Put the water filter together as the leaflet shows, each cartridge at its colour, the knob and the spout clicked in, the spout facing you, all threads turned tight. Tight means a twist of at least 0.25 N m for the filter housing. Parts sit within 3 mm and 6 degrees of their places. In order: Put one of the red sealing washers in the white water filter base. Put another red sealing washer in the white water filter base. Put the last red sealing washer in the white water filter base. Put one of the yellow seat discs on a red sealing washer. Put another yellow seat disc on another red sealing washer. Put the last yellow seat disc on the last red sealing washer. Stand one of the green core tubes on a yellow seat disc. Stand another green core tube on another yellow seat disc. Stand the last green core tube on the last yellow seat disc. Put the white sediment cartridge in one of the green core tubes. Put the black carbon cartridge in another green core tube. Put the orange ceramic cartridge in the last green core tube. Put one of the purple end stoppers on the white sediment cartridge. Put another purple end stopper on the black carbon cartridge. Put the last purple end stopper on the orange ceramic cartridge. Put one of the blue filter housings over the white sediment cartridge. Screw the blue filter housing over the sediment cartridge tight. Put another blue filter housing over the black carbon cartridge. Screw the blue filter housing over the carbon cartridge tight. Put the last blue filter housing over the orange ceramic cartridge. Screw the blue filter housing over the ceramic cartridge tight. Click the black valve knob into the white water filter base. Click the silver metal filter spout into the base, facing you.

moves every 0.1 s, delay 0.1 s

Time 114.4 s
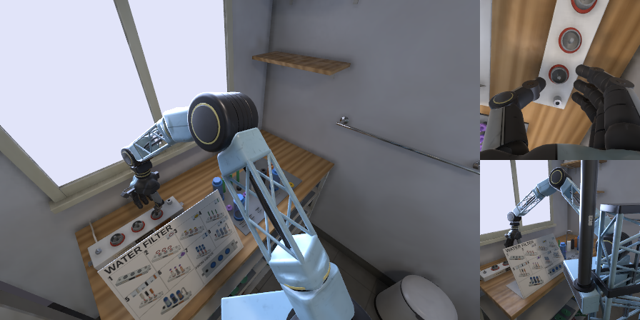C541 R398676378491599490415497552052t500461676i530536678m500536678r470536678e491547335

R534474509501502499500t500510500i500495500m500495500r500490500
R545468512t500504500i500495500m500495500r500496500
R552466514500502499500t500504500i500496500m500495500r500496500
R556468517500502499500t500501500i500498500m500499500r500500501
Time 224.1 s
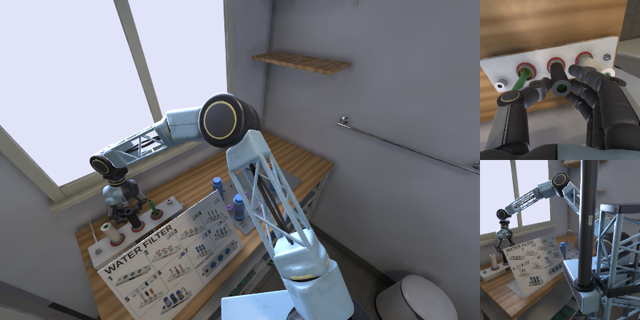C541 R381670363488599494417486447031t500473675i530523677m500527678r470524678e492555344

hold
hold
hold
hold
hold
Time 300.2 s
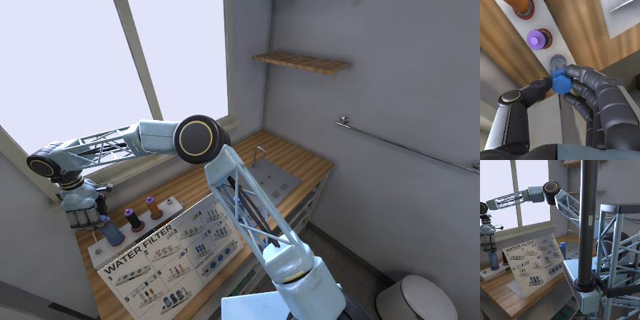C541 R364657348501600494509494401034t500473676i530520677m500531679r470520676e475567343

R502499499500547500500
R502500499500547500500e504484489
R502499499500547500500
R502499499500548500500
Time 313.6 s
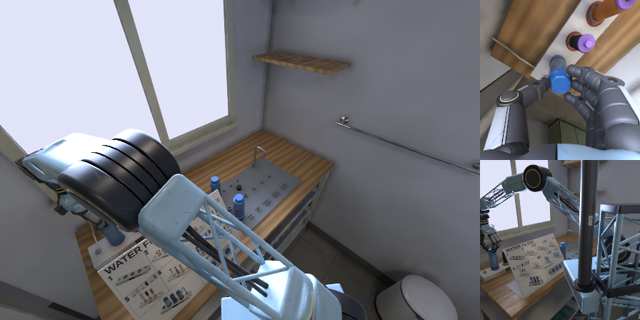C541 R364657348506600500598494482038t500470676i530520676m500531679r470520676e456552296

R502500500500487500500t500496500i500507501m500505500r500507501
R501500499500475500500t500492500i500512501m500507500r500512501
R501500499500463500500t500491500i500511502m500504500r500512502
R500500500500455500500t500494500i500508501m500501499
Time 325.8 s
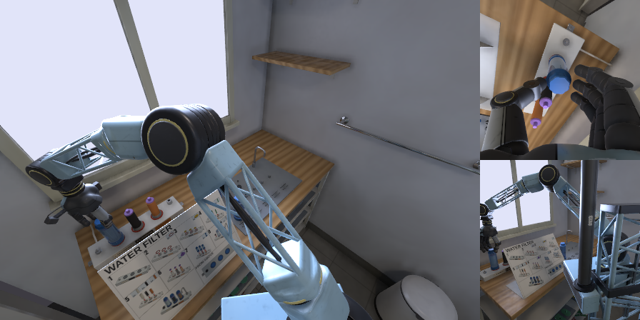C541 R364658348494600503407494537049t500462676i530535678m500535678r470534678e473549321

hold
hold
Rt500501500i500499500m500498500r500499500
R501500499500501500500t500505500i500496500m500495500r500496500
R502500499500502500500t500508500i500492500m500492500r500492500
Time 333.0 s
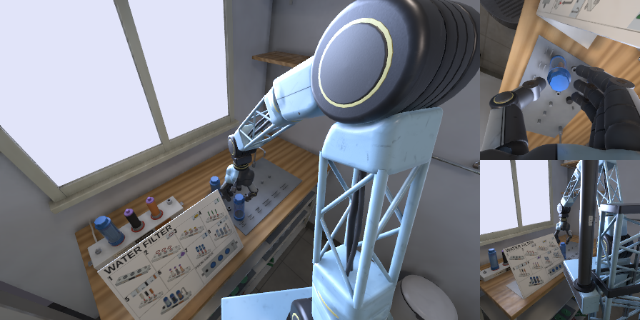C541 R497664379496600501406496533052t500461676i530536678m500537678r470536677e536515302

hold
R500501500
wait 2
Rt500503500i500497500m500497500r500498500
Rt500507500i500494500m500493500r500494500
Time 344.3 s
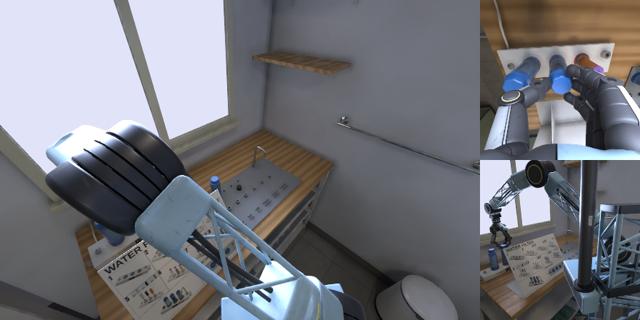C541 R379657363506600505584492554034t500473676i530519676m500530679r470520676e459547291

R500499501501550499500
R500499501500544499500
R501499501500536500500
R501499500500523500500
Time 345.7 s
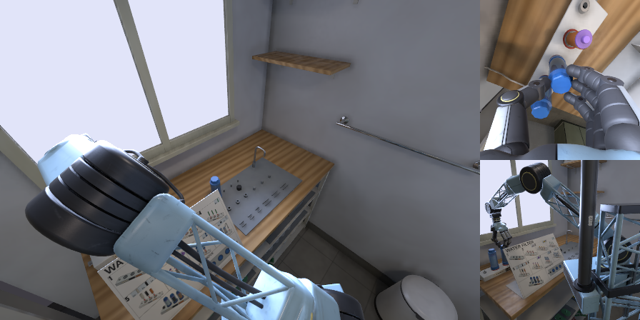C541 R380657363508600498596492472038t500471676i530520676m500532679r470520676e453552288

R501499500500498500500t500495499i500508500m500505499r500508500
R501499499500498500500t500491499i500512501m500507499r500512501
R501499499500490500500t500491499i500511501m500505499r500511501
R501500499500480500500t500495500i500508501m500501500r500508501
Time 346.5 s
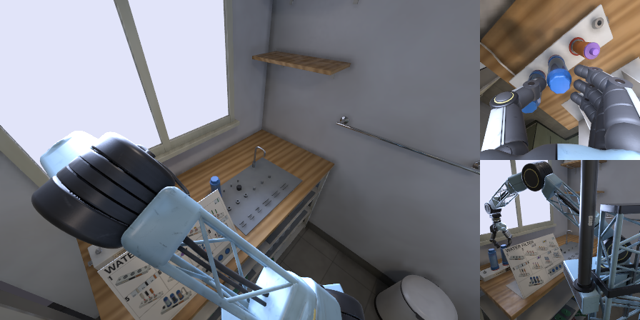C541 R380657363508600503597492524051t500462676i530534678m500536678r470534678e457548291

R500499499500450500500
R501500499500451500500
R501499500500452500500
R501500500500452500500
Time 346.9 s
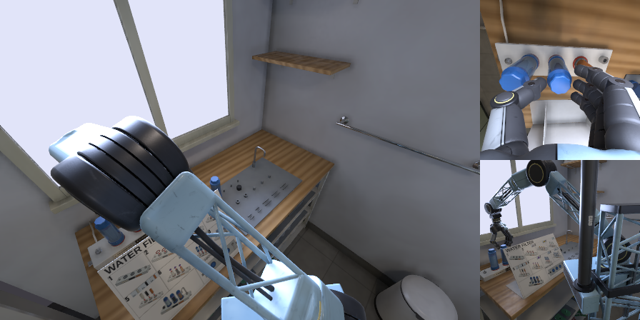C541 R380657363505600508559491580050t500462676i530534678m500536678r470535678e463544294

R501500500499452500500
R501500499499453500500
R501499500500454500500e514493512
R501499500500454500500
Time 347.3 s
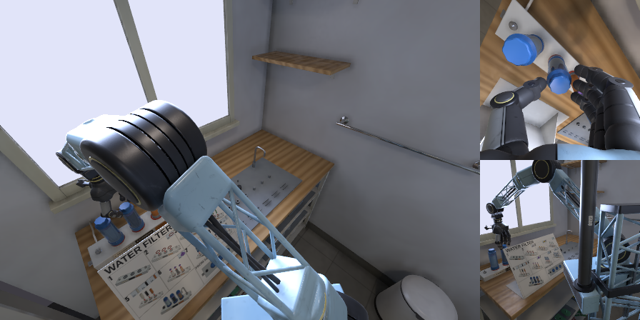C541 R380657363500600509504491600050t500462676i530534678m500536678r470535678e468541298

R501499499499454500500
R501500501499454500500
R501500501499454500500
R501500500500454500500
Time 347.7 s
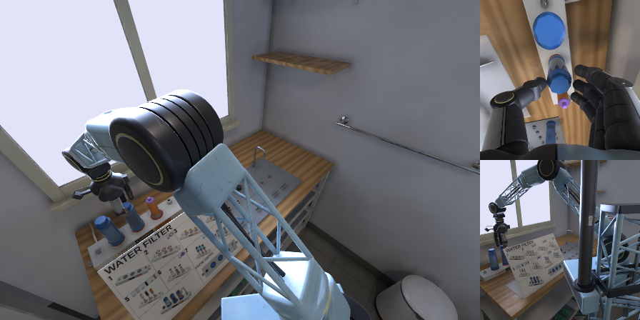C541 R380657363495600507442492581050t500462676i530534678m500536678r470535678e473539305

R501500500500454501500
R501499501499454501500
R501499501499455500500
R500500501500455500500
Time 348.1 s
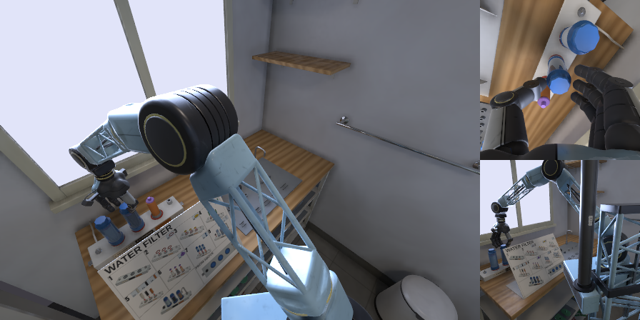C541 R380657363492600503405491529050t500462676i530534678m500536678r470535678e479540313

R500501500500454500500
R501500501500453500500
R501500501499452500500
R500500500499452500500
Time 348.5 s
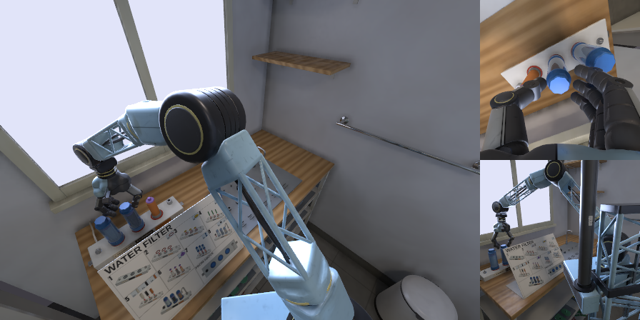C541 R380657363492600497407492465050t500462676i530534678m500536678r470535678e482542321

R500500501500453500500
R500500500500452500500e500511516
R499500500500451500500
R500500500500451500500
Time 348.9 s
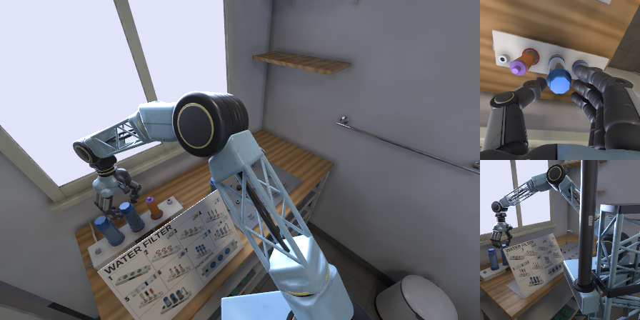C541 R380657363497600493457492410050t500462676i530534678m500536678r470535678e484548331

R500500501500451500500
R500499501500450500500
R499500500500450500500
R499501500500451500500
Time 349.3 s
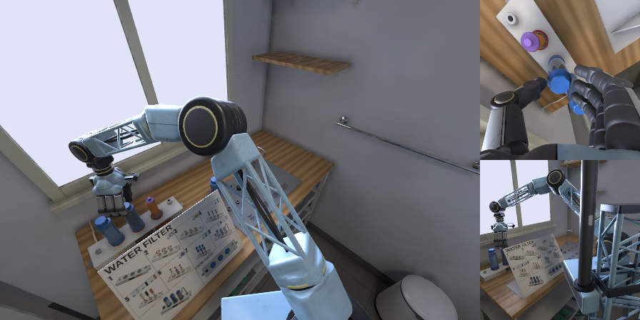C541 R380657363502600492526492404050t500462676i530534678m500536678r470535678e484554337

R500500500500454500500
R500500500500461500500
R500500499500471500500
R500500499500485500500
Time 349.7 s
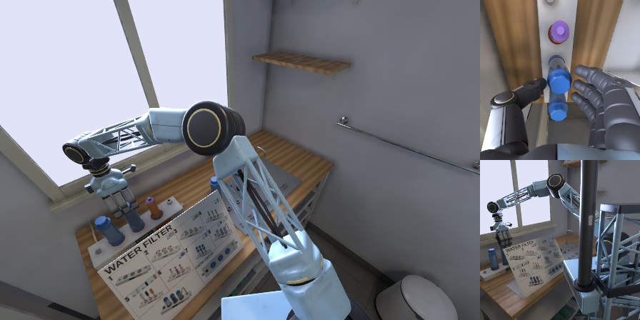C541 R380657363506600495572492431050t500462676i530534678m500536678r470535678e484557340

hold
hold
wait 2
Rt500502500i500498500m500497500r500497500
R500500501500501500500t500506500i500495500m500493500r500494500
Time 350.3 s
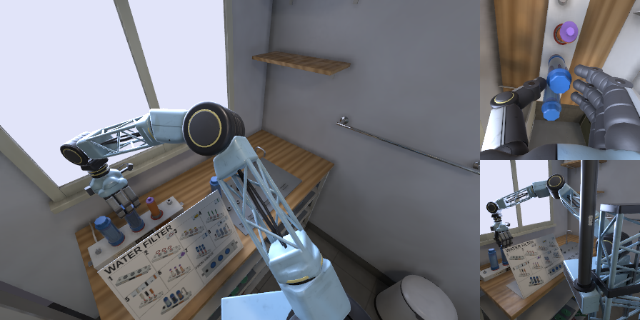C541 R380657363507600495581492442050t500462676i530534678m500535678r470535678e483558341

R500500501500502500500t500509500i500491500m500490500r500491500
R500500501500502500500t500510500i500496500m500495500r500495500
R500499500500502500500t500505500i500496500m500499500r500495500
R499500501500504500500t500499500i500501500m500498499r500499500
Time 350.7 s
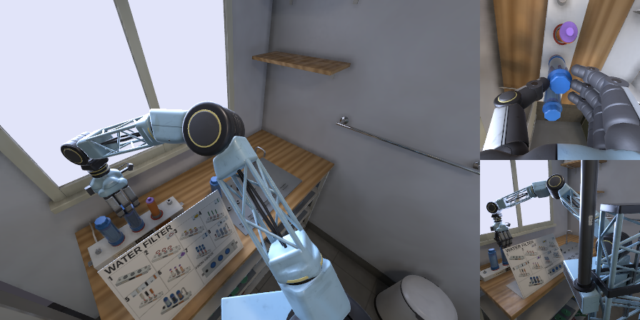C541 R380657363507600495579492440036t500470676i530528678m500530679r470527678e483558341

R500500501500513500500t500503499i500499500m500495499r500498500
R500500501500524500500t500508497i500497499m500493498r500497499
R500499500500536500500t500511497i500495499m500491498r500495499
R501500500500545500500
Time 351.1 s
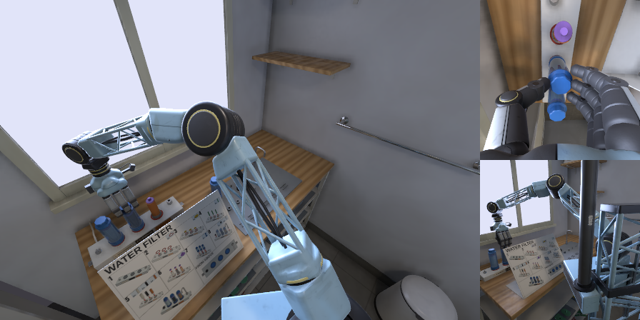C541 R380657364506600494568492427036t500471675i530527677m500530678r470525678e483557340

R502499500500549500500i500496500m500489498r500496499
R502499500500550500500t500509497
R501500500500550500500i500497500
R501500499500550500500m500488497
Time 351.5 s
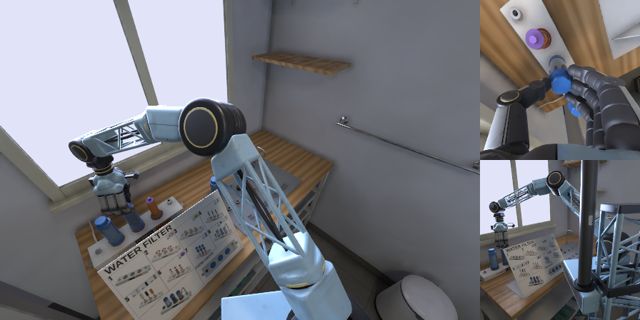C541 R380657364501600492509491401034t500473675i530522677m500530679r470520677e484553336

R501499499500550500500r500499500
R501500499501549500500
R501499499501548500500
R501499498500548500500
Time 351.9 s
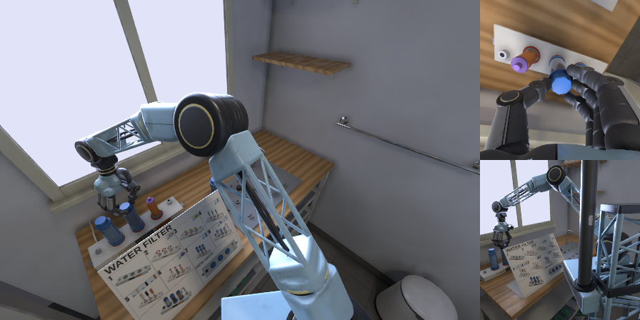C541 R381657364495600493436492424034t500473675i530520677m500530679r470519676e483545327

R500500498500547500500
R500500498500546500500
R500499499501546500500
R500500499500546500500
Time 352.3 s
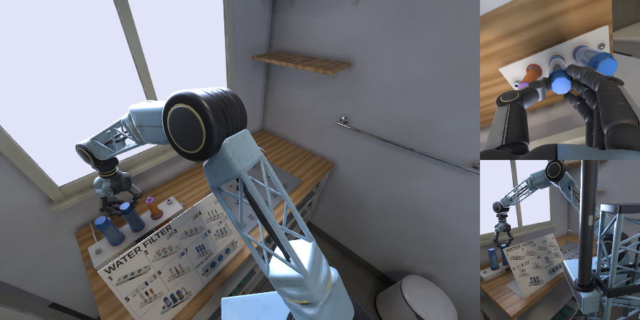C541 R381657363492600497404491472034t500473675i530520677m500530679r470519676e482542321

R499500498500546500500
R499500499500546499500
R499500499501546499500
R499500499501546500500
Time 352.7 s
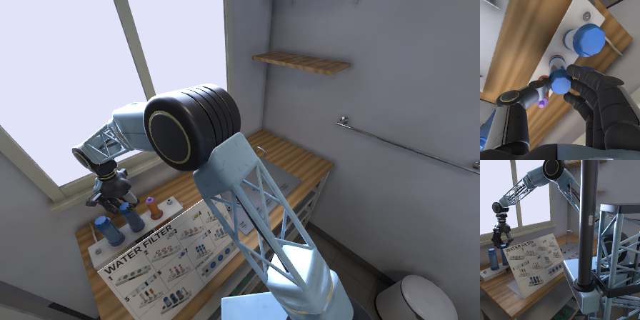C541 R381657363492600502407491536034t500473675i530520677m500530679r470519676e478539312

R499499499501546500500
R499500499500546500500
R499500499500546500500
R499499500500546500500
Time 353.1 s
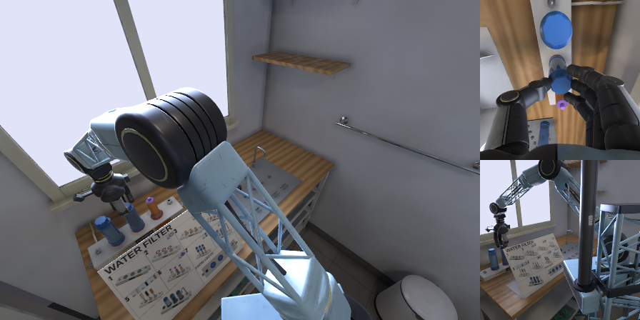C541 R380657362495600507448491585034t500473675i530520677m500530679r470519676e473539304

R499500500500547500500
R499500500500547499500
R499499500500547499500
R498500500500548500500
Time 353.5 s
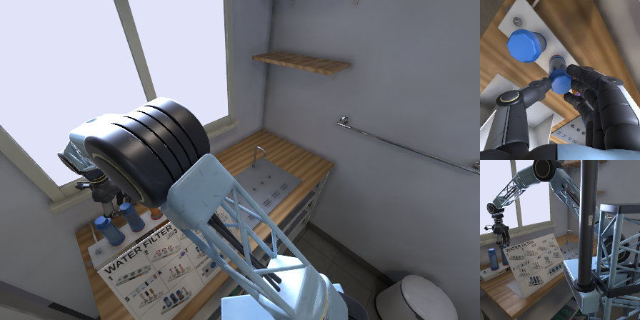C541 R380657362501600508519492598034t500473675i530520677m500530679r470519676e465543296

R499500501501548500500
R499499501501548500500
R499500501500549500500e484512488
R500500501500550500500
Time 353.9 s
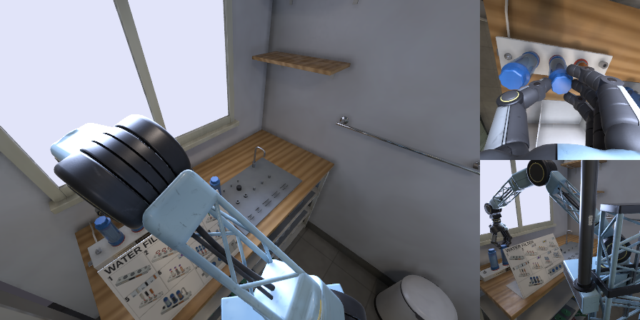C541 R379657363506600507570491571034t500473675i530520677m500530679r470519676e461546293

R500500501500550500500
R500500501500550500500
R501499501500545500500
R501500501500538500500
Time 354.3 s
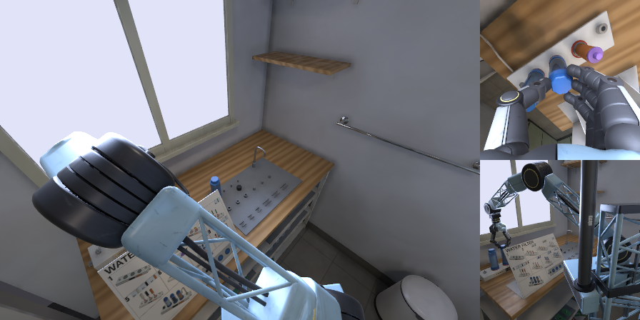C541 R379657363508600501599492508034t500473675i530520677m500530679r470519676e455550289

R501499500500526500500
R500499500500512500500
R500499499500503500500
hold
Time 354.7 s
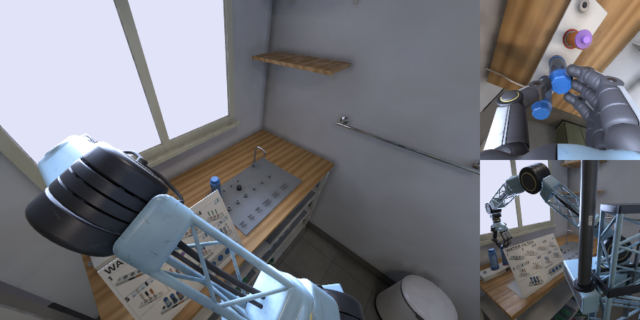C541 R379657364508600498595491469034t500473675i530520677m500530679r470519676e452552288

hold
Rt500505499m500493499
R501499499500498500500t500501500m500499500
R501499499500497500500t500499500i500501500m500501500r500501500
R502500499
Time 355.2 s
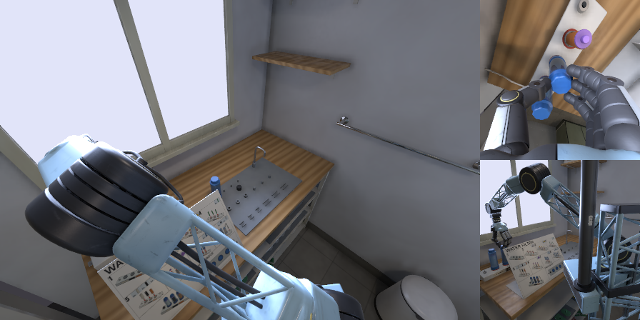C541 R380657364508600498595491470035t500472675i530520677m500531679r470519676e452552288

R502500499500498500500t500499500i500502500m500501500r500502500
R502500499500496500500i500502500m500501500r500502500
R501500499500486500500t500496499i500506500m500505499r500506500
R501500499500475500500t500491500i500512501m500507500r500512501
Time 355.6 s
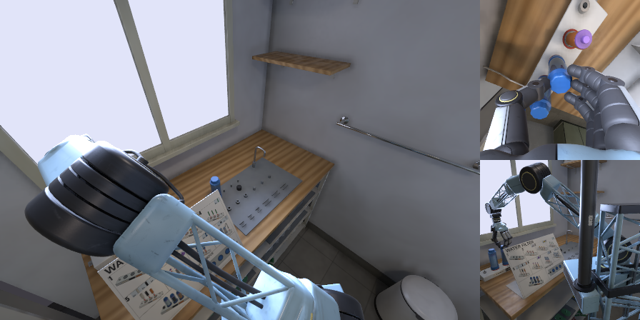C541 R380657363508600498596491473038t500470675i530522677m500532679r470521677e453552288

R501499499500463500500t500490500m500505499r500512501
R501499500500455500500t500493501i500509501m500501500r500509501
R501499500500451500500t500498501m500498500r500505501
R500500500500450500500m500498500
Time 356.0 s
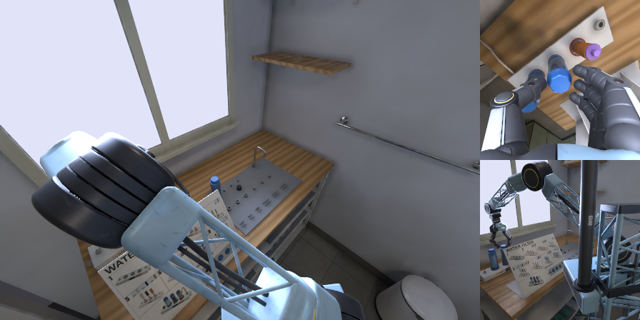C541 R380657363508600502598491520052t500462675i530533678m500537678r470532677e456549290

R500499500500450500500t500502500
R501500500500451500500
R501499499499452500500
R501499499499453500500
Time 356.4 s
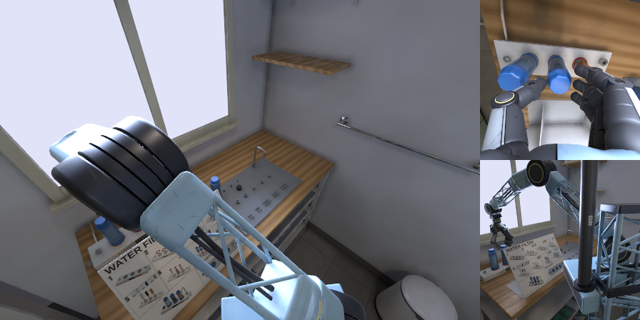C541 R380657363505600508562491578050t500462676i530535678m500535678r470534678e461545293

R501500500500453500500
R501500500500453501500
R501500499499453500500
R501499500499454500500
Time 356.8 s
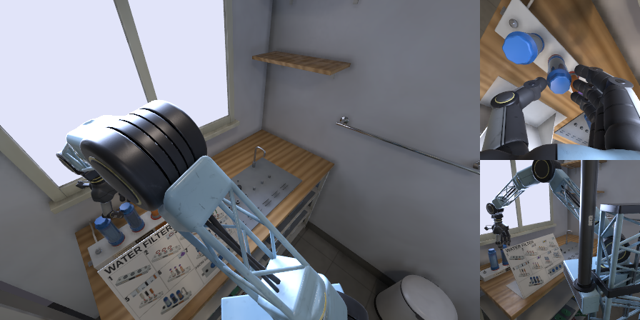C540 R380657363499600509491491599050t500463676i530535678m500535678r470534678e469541300

R501500500499454500500
R501500500500454501500
R501500501500454500500e512498516
R501499501500454500500
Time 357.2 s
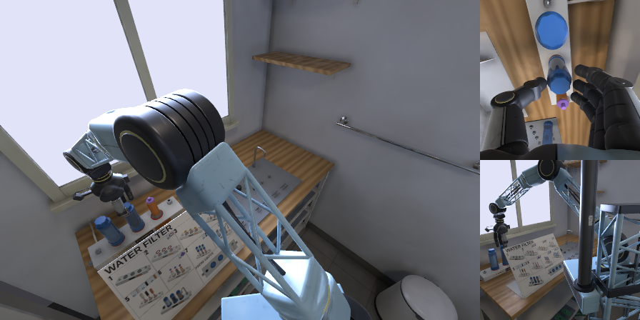C541 R380657363495600507439491579050t500463676i530535678m500535678r470534678e474539306

R500499500499454500500
R501500501499454500500
R501500501499454500500
R500500500500454500500
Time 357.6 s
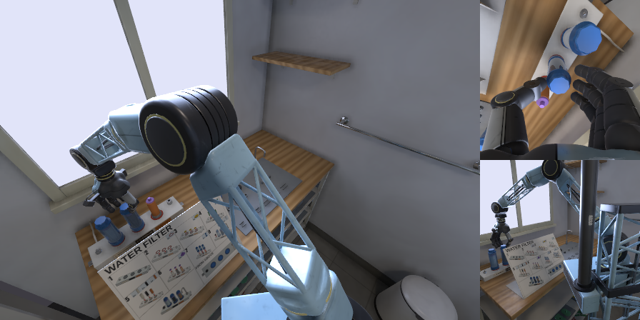C541 R380657363492600502404492525050t500463676i530535678m500535678r470534678e478540313

R500500501500454500500
R500500501499453500500
R501500501499453500500
R500500501500453500500
